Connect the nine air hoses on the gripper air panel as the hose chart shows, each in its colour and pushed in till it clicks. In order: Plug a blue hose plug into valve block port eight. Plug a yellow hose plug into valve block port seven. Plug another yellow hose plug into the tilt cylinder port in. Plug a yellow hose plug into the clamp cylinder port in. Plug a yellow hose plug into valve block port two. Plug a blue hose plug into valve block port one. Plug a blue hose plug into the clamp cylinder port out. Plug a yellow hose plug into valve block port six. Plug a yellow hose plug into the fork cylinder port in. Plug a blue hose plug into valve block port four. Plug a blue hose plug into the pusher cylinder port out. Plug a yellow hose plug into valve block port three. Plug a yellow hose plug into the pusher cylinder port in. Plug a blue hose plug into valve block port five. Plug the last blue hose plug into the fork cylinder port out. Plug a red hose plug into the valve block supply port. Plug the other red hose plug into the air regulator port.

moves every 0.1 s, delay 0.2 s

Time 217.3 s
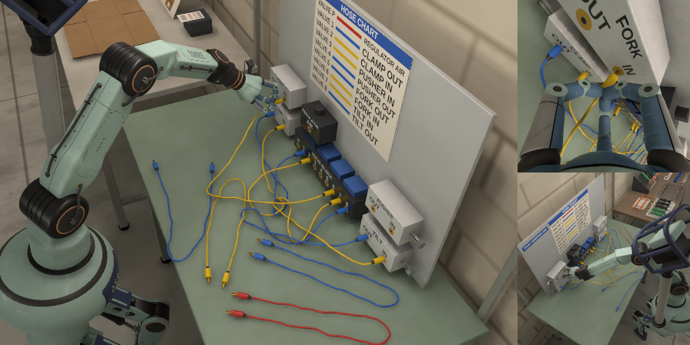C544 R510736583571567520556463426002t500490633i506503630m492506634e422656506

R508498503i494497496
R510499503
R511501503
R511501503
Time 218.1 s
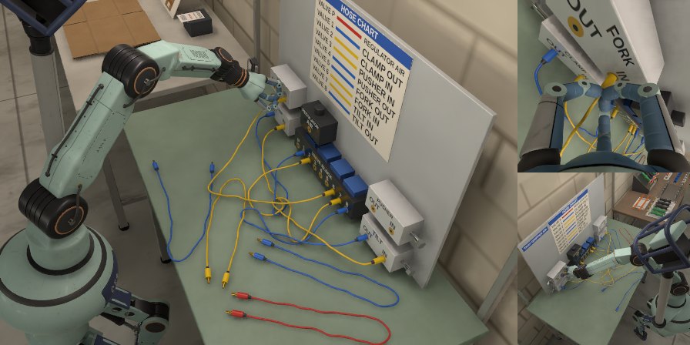C544 R513735584571567520556463426002t500490633i505502629m492506634e423658507

hold
R505501500
R501501499t500506496i498499498m509494492
R500501498t500499499i504503502m500499497
R500500498t500494500i509506504m494502499
R498498498t500493500m492503499
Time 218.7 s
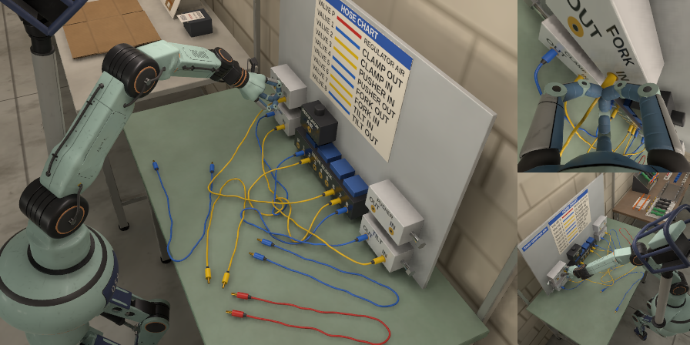C544 R513735584572567520556463426002t500489633i505502629m492506634e423657507

R495495498t500494500
R492490497i504502501m497502500
R490484495t500498500i503502500m497501500
R488478490500499499500
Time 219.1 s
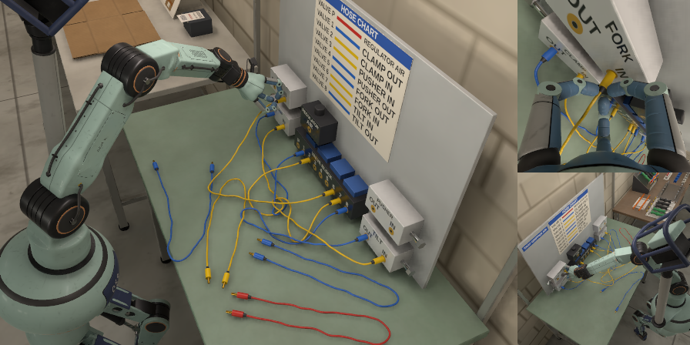C544 R512734583572567520555463425016t500483633i513508633m486508632e422656506

R487475484500497499500i502501500
R487477475498491498500
R490483467495485496500
R493489463494482495500
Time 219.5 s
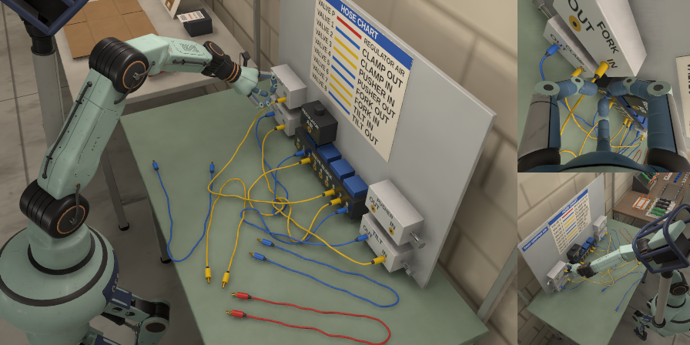C544 R507725579572566522556462427021t500481632i516509633m484509632e417649499

R495494462493480495500
R497499462492479495500
R499502462492479495500
R500503465492481495500
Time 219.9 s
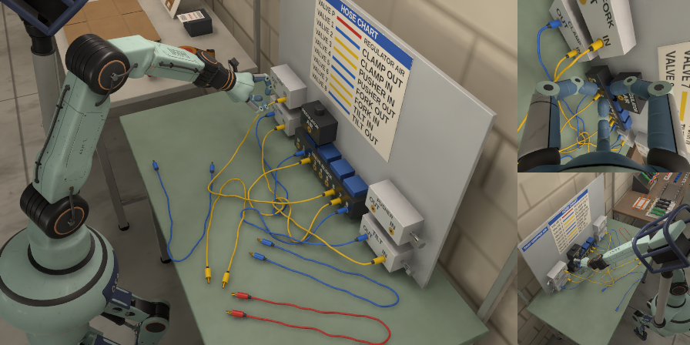C544 R503720564570563535570452447022t500481632i517509633m483509632e411639483

R500503468493482496500
R500506472493485498500
R500507477494488498500
R501506481496489498500
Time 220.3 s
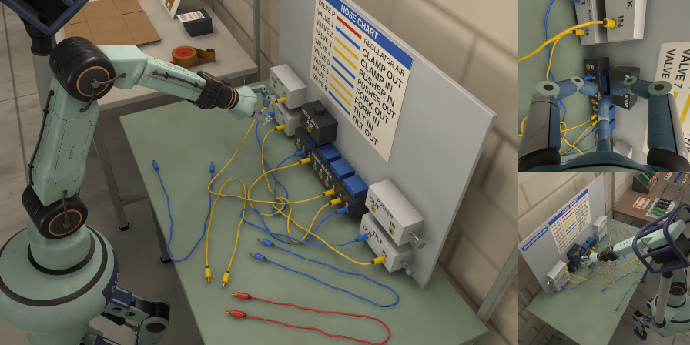C544 R503720549563562547577441475022t500481632i517509633m483509632e408635472

R501505482497490498500
R501505478495488498500
R502507472493484498500
R503510466492480498500
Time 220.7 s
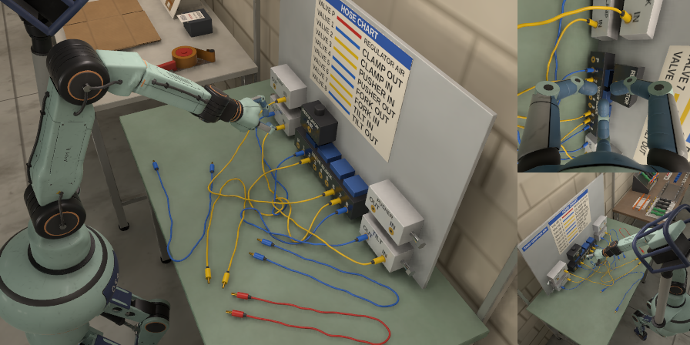C544 R503722540556564553578437493022t500481632i517509633m483509632e407634469

R503511463492478499500
R503511464492479499500
R504512465491478500500
R505513465491477501500
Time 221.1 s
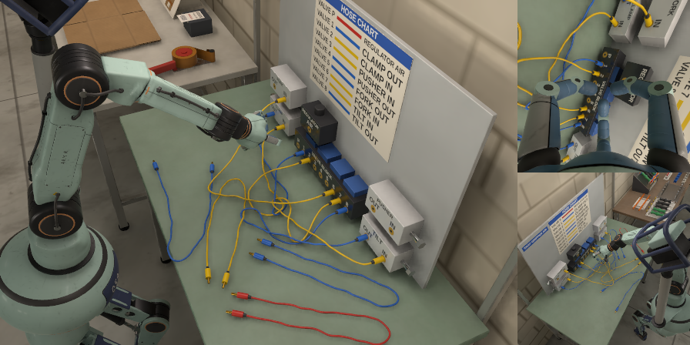C544 R504726527542568560573436522022t500481632i517509633m483509632e409635465

R505513466492478502500
R504514466492477502500
R504515467493477503500
R505515468493477504500
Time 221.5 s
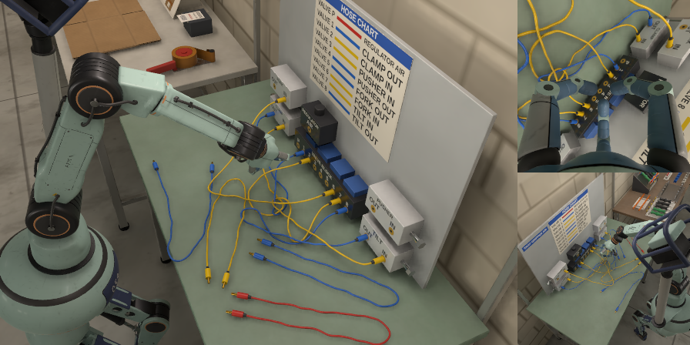C544 R505732511521576561561441553022t500481632i517509633m483509632e418638462

R505516469493477504500
R505517469493477505500
R504518470493478506500
R505520469493478507500
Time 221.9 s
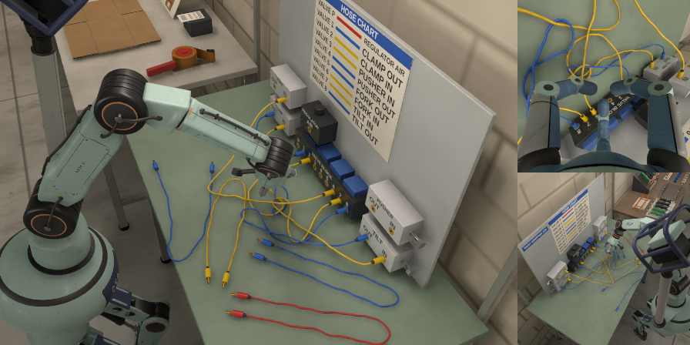C544 R506738496497583556540450577022t500481632i517509633m483509632e431647459

R504522470493479508500
R503524471494480509500
R503527470494481510500
R502529473495485509500
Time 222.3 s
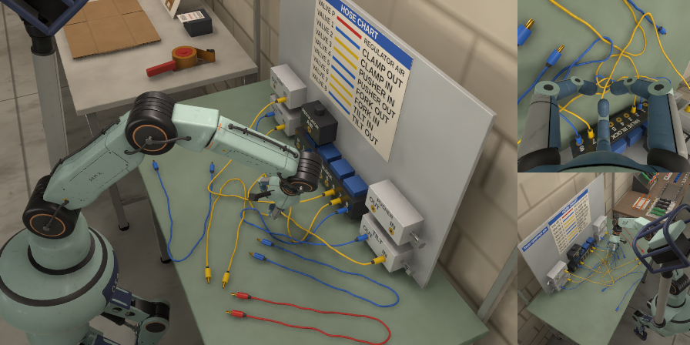C544 R507747483472586542517461591022t500481632i517509633m483509632e444659457

R500529479496491508500
R498527485497495507500
R498522492499498505500
R498516497500500503500
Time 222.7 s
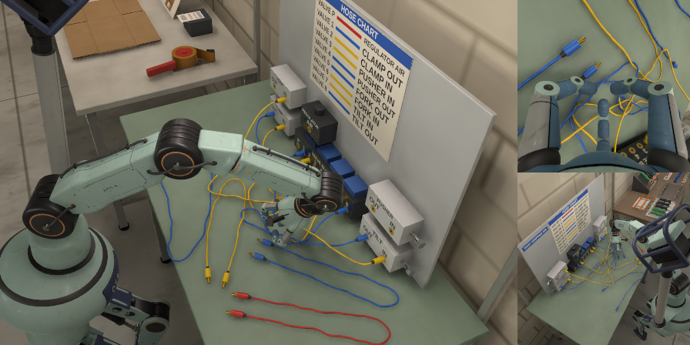C544 R507759470452583528501469595022t500481632i517509633m483509632e456676456

R498510499
R498506500499500501500
hold
hold
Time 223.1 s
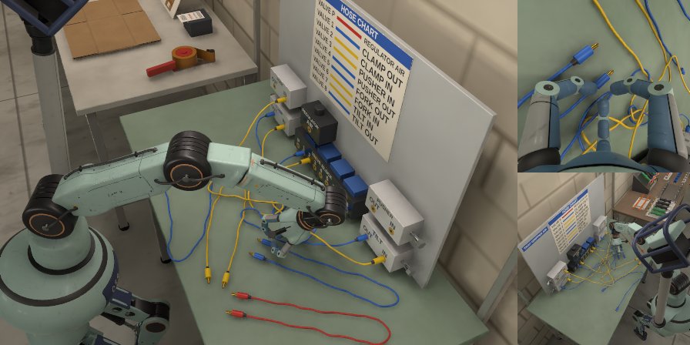C544 R506766468447581526501470595022t500481632i517509633m483509632e459682455

R500500500
hold
R501500499
R502500498
R502501497501500499500
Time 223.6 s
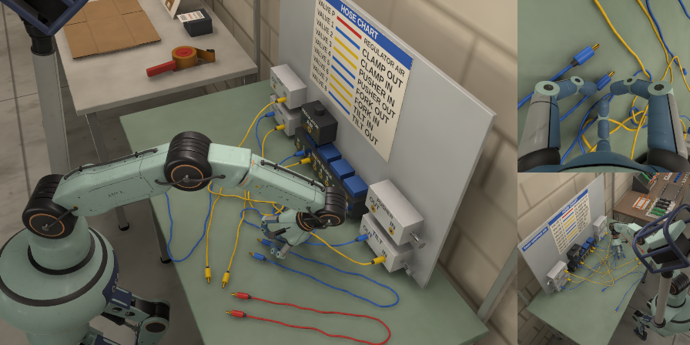C544 R506767468447581525502471596022t500481632i517509633m483509632e459682455

R500503499
R498504500
R498505501
R498505501
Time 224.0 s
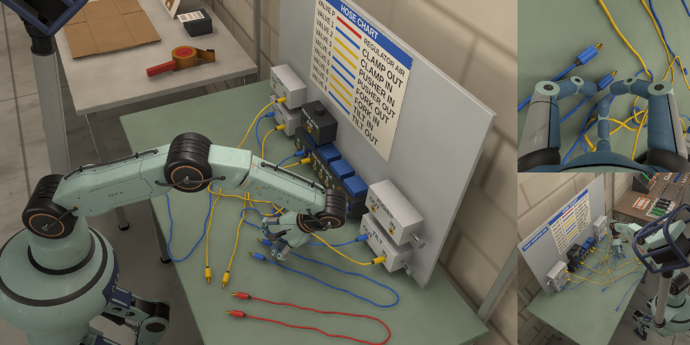C544 R506767467448581526501470595022t500481632i517509633m483509632e459683455

R499506501
R500506500
R500506500
R500505500
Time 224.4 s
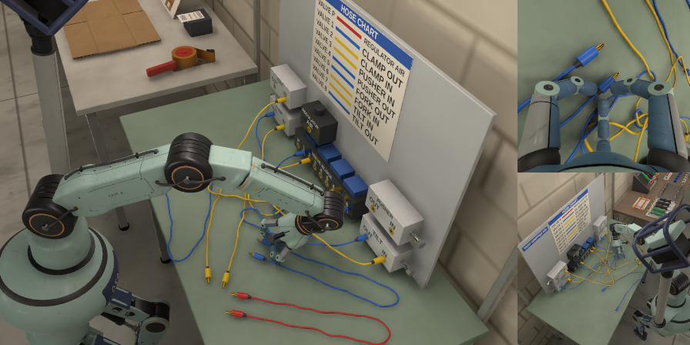C544 R505770468447581526501470595022t500481632i517509633m483509632e459683455

R500506500
R500506500m500500501
R500499500
hold
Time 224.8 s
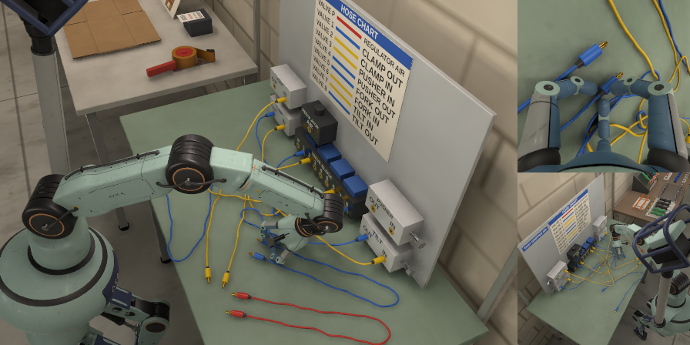C544 R506772467448581526501470595021t500481632i517509633m485510631e460684455

hold
Rm498500501
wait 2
R499502500t500505500i495498500m503497501
Rm504497500
R499502500i495497500
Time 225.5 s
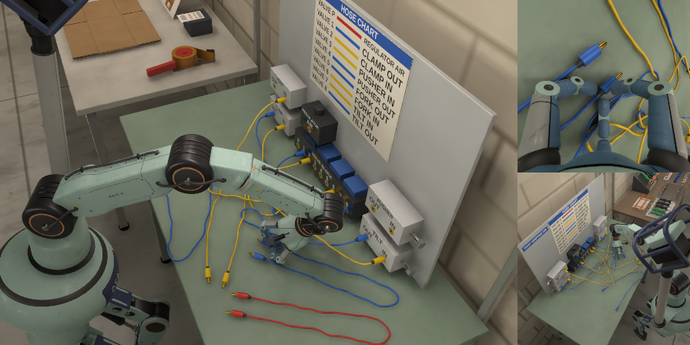C544 R506771467448581526501470595022t500481632i517509633m484509632e460684455

Rt500504500i495497500m504497500
Rt500504500i500499500m504497500
R500502500t500504500m504497500
Rt500504500m500499500
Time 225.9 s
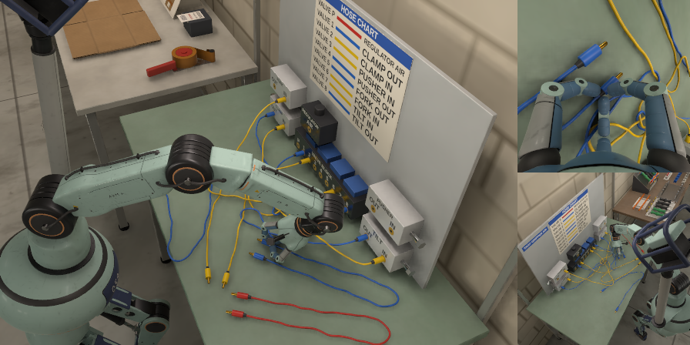C544 R506772468448581526501470595012t500486632i512507633m488507632e460684455

Rt500501499i497499498m502498498
Rt500503497i493496496m505496496
Rt500504496i491495495m507495495
hold
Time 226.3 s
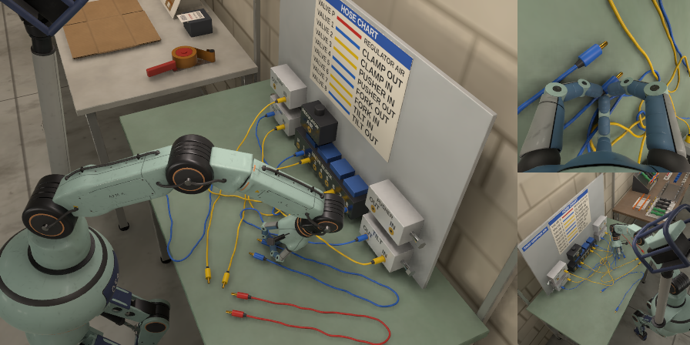C544 R506772467448581526501470595009t500489633i513507633m490507633e460684455

Rt500506496i492496496m508495494
Rm509494494
hold
Ri497499500m506495496
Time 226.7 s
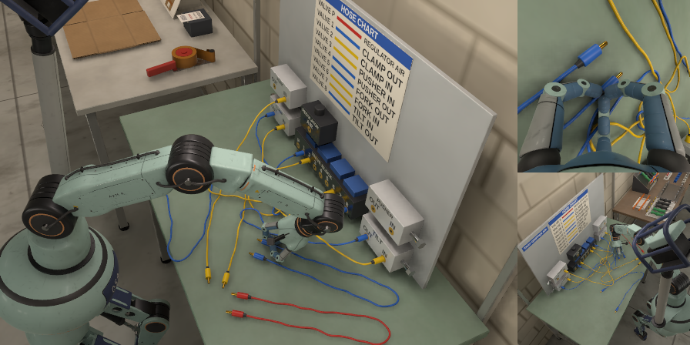C544 R506772468448581526501470595006t500489633i509505630m490506633e460684455

Rt500504498i498499500
R499500500t500506496i496498498m508494494
R499499500t500507496i494497497m509493493
R500498500501500502500t500507495m510493492
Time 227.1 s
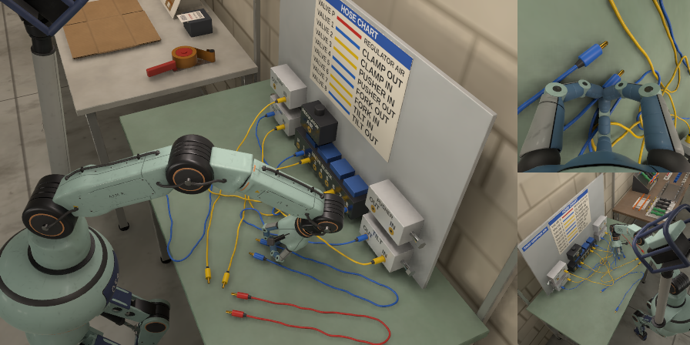C544 R506772468448581526501470595002t500490632i506503629m492506632e460684455

R500496500502500506500t500506496i495497498m508494494
R501494500504500509500t500505497i497498499m507494495
R501491500506500512500t500506496i496498498m508494494
R501487501505500510500
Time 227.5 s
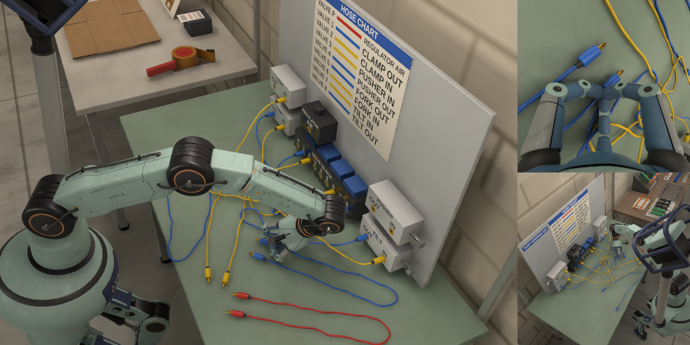C544 R505771468445579527502469595001t500491632i506503629m492506633e461687454

R500482503t500507496i495497497m509494493
R499478507499504499500i496498498m508494494
R499478512496509495500t500506496
R499480516494515493500t500507495i495497497m508494493
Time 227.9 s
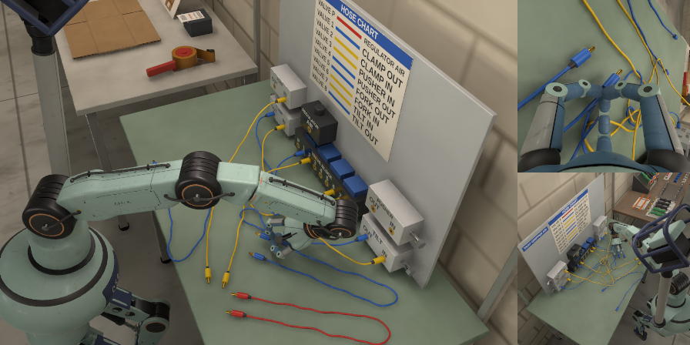C544 R506765468435569532507464593001t500490633i506503630m492506633e463694453

R500482520493519492500
R501484522492523491500
R501488522492524491500i494497496m509493492
R502491522493525491500t500508494m510493491
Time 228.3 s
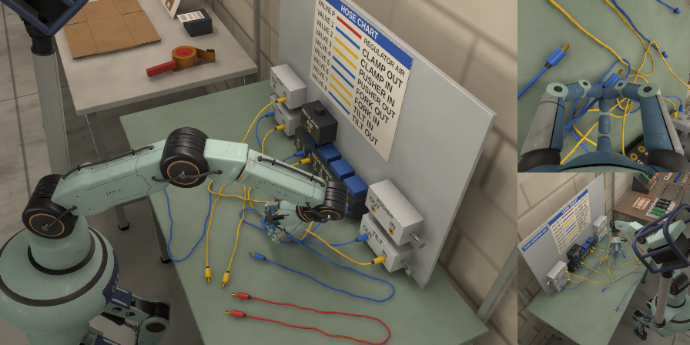C544 R506757475450578538523470593001t500491633i506503630m492506634e456677455

R502492522494526491500i493496495m511492491
R503493521495527492500
R503494522496528492500
R504496521498527492500
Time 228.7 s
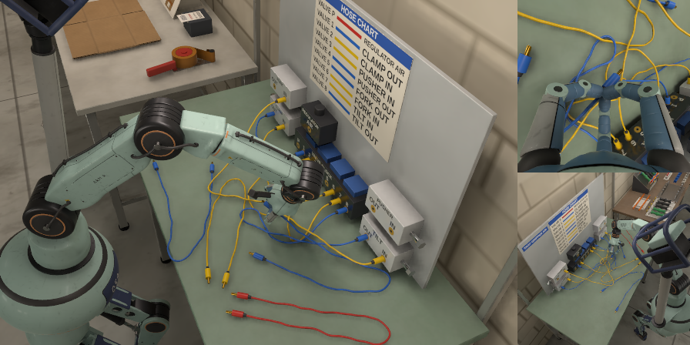C544 R507753485476587543552474581001t500491633i506503630m492506634e445660458

R505496520499528492500
R505497519500528493500
R505498519501528493500
R506500518501528493500
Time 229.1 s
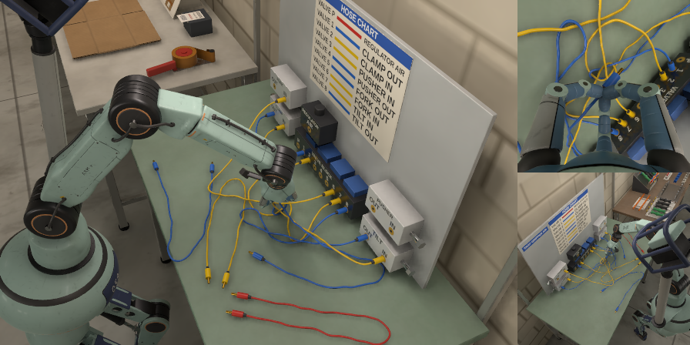C544 R509751493501590544576470558001t500491633i506503630m493506634e433649461

R506500517502528493500
R506501517504528493500
R506502516505527493500
R507503516505527492500
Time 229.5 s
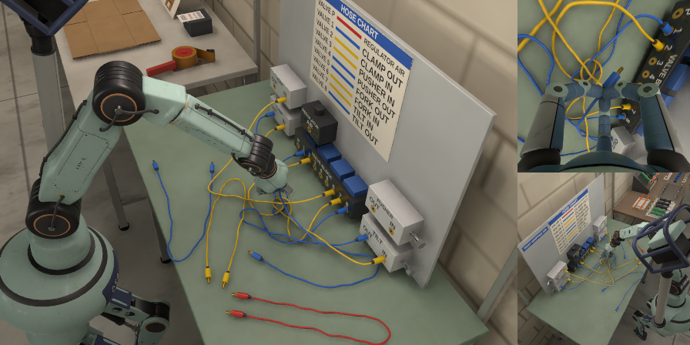C544 R513751502531587538590460517001t500491633i506503630m493506634e426643465

R508505515506527492500t500509494
R508507514507526492500
R509507514506523492500
R511509515506521492500i492496495
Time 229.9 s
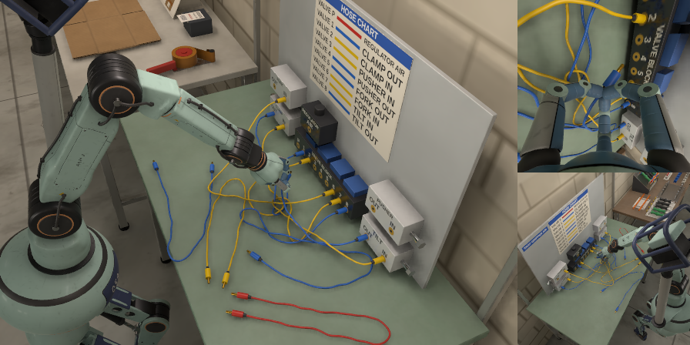C544 R516752508551581529586452481000t500491633i506503630m493505633e424642470

R514513517507520491500
R517515517506516492500
R519516516504510495500
R518515513502504497500
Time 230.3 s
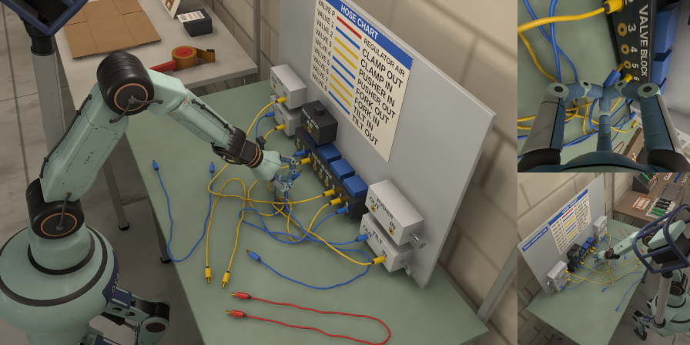C544 R522756515570570515565447446000t500492633i506503631m494506633e428647477

R514512510500501498500
R510508507t500507495i493497495m509493492
R507505504500500499500t500506496i495497497m507494494
R504503501
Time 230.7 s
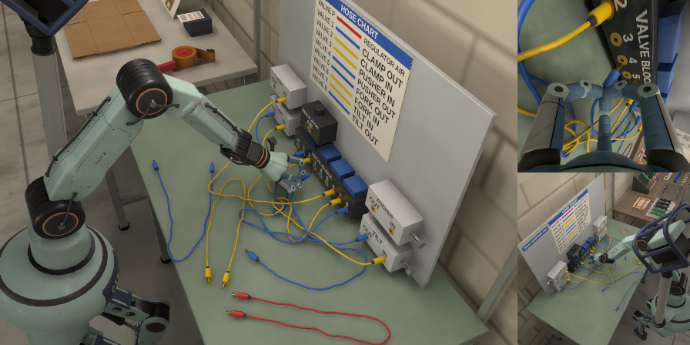C544 R529762520574566510557446438000t500492633i506503631m494506633e435655484

hold
hold
hold
R500500501501503499500
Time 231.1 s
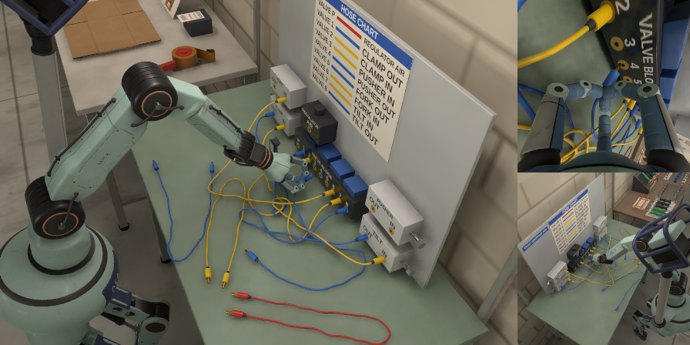C544 R531764521575566510556445438000t500492633i506503631m494506633e437657485

R501500503501507499500i495498497
R502500505501510498500m506494494
R502500505501511498500m506494495
R502501503501509498500t500505497i496498498
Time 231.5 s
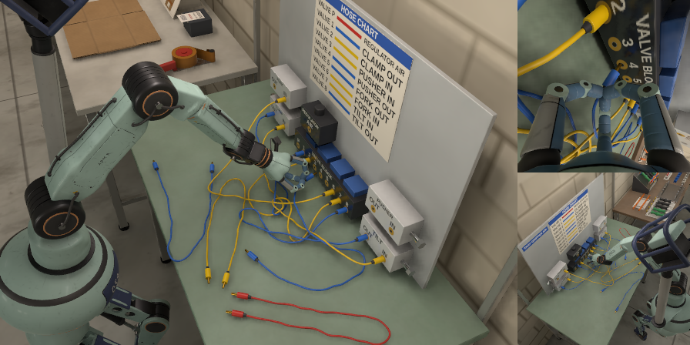C544 R532764522576565506551445434000t500492633i506503631m494506633e437657486

R503502500
R503502499
R504502498t500504498i498499499m504496497
R504503498
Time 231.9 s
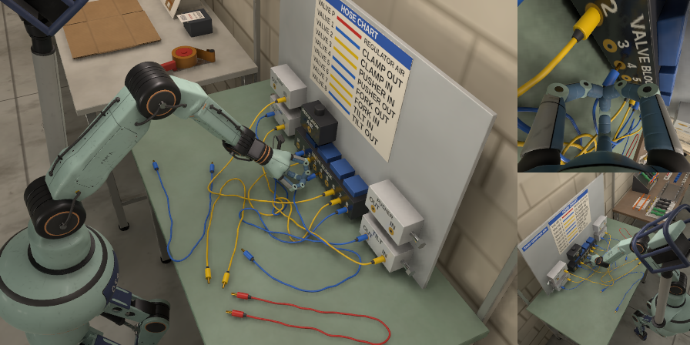C544 R533764523578563499543445428000t500492633i506503631m494506634e437660489

R504503498
R504502499t500505497i497499498m505495495
R504500501i496498498m506495495
R504498502t500505496
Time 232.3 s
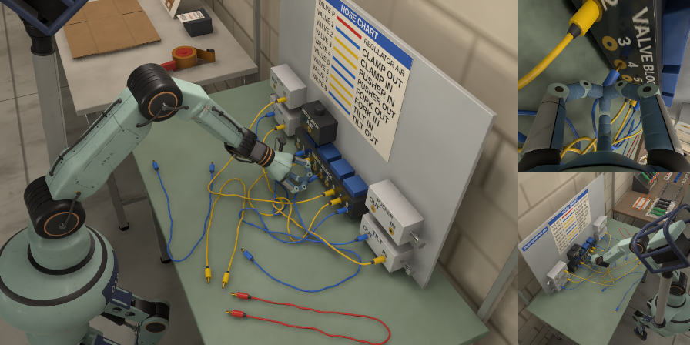C544 R534765522578563499543445428000t500492634i506503631m493506634e438661489

R504497503500500499500t500506496i496497497m508494494
R504497503i495497497m509494493
R501501500500500500500t500507495i495497496m511493492
hold
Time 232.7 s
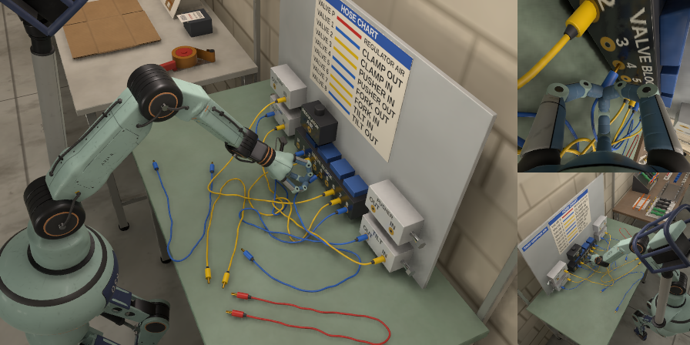C544 R535765522578563499543445428001t500491634i505503631m491506635e439661489

hold
hold
hold
R502500501
Ri494496495
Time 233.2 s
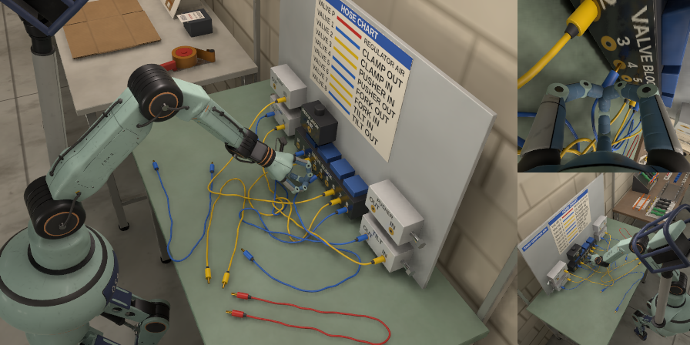C544 R534765522578563499543445428000t500492633i505503631m492506634e439661489

Rt500509494i493495494m512492490
R501500500i492495494
R499500500
R496500499
R495500498
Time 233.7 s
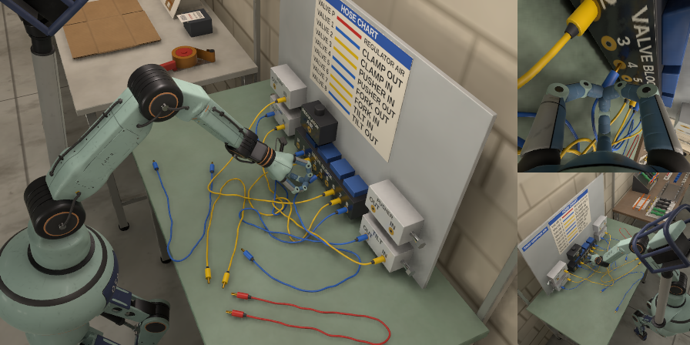C544 R534766522578563499543445428000t500492633i505503631m492506634e439661489

R494500498t500506495i494496495m509493493
R495500498t500504497i497498497m506495495
R496500499
hold
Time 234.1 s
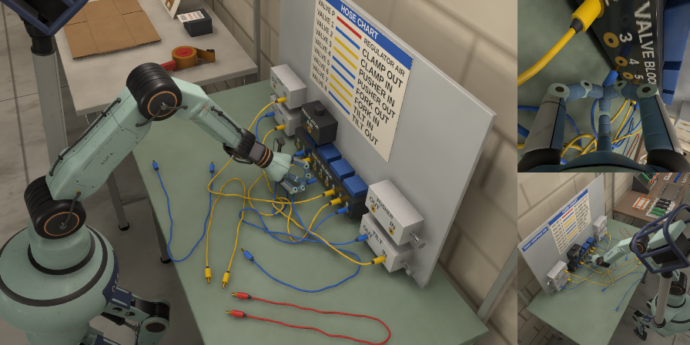C544 R533765521578563499543445428000t500492633i505503632m493506634e438660489

Rt500505497i495498497
Ri495497496m507495495
Rt500506496i494497496
Ri493496496m508495494
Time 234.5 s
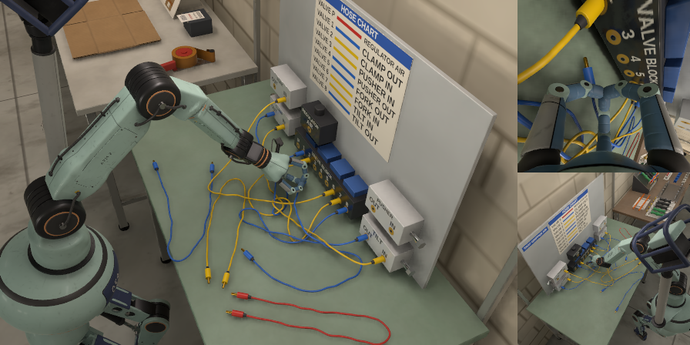C544 R532765521578563499543445428000t500492633i506503632m494504633e438659489

Rt500507495i493496495m508494493
R497496499t500504496i495497496m506496495
R493491497t500497498i502502498m498500497
R488483494500498501500t500490499i509505500m491504499
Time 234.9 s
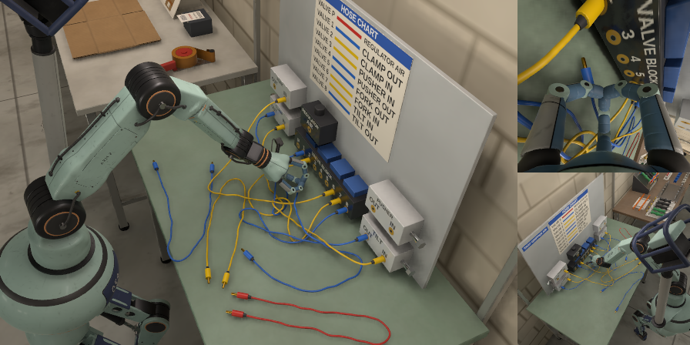C544 R532765521578563499543445428000t500493633i506503632m494504633e438659489

R484477492500496502500t500489500i511506501m489505500
R485472491501490505500i509505502
R488472491501483509500m495503501
R495478492500478510500
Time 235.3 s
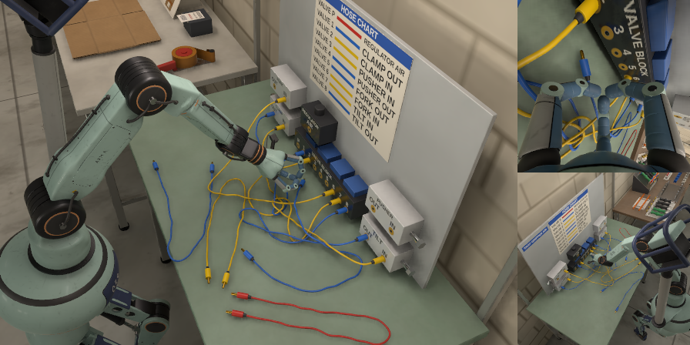C544 R527759519577564501546446430012t500485632i512506631m488507631e432653485

R501485495500475510500
R505493498501475509500
R508498500501475507500
R510503500502476506500
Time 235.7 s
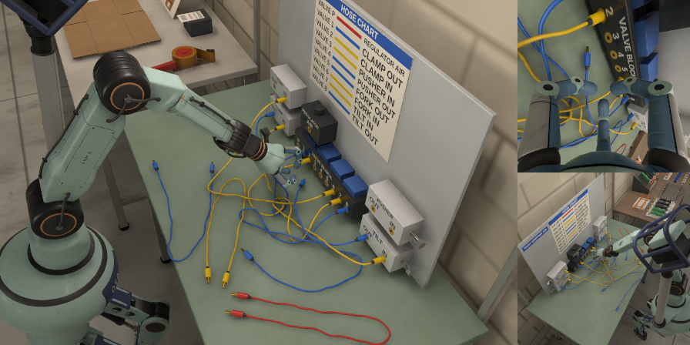C544 R524749516565573523571453447022t500481632i517509632m483509632e426645474

R511508502502476505500
R512514504503476505500
R513520507503478504500
R512524508503482503500
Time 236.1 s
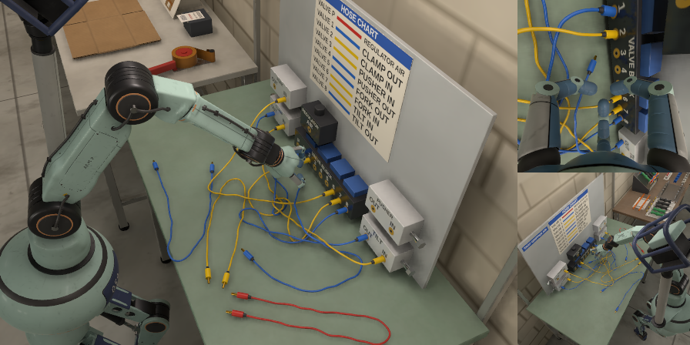C544 R527750517545577544589461477023t500481632i517509632m483510632e432649470

R509527508503487503500
R506524507501493502500
R504519506500498502500
R502513505
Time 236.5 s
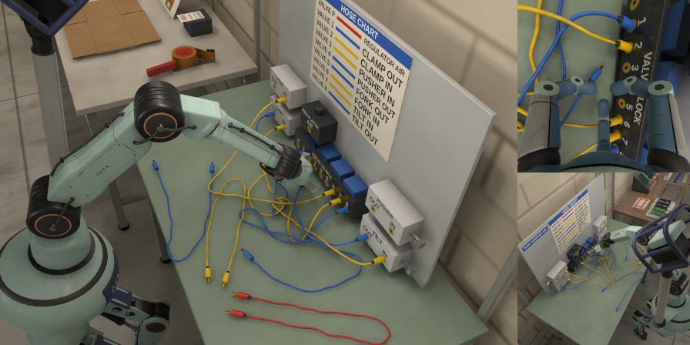C544 R531760521527577557594467500023t500481632i517509632m483510632e445661470

R500509503
R500504501500500500500
hold
Rm501500500
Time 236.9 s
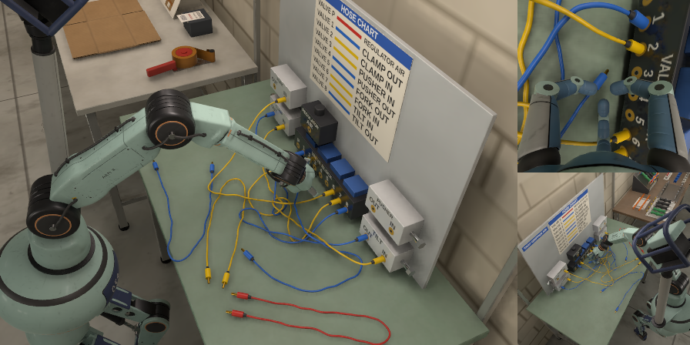C544 R532766523524578558595468502023t500481632i517509632m483510632e448666471

hold
Rt500498500i502502500m498501500
R500497500500499500500t500497500m497502500
R500492501
